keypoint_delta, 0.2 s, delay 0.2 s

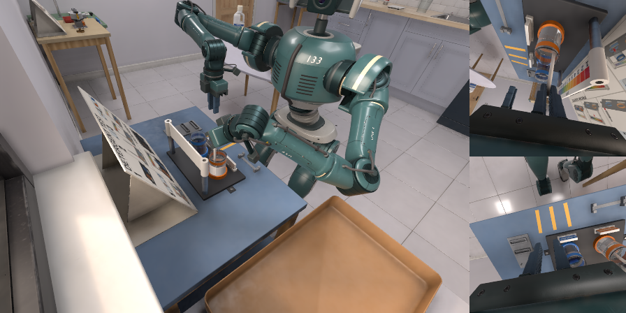R -50 454 770, 0 100 0, 60 0 -80, 22. L -30 429 548, -42 70 57, -80 1 -60, 7. Base. Camera 599, 4 67 74, 100 -7 0

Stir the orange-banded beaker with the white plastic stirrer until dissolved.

R500500500 L520500524504500504493500496 B500500500
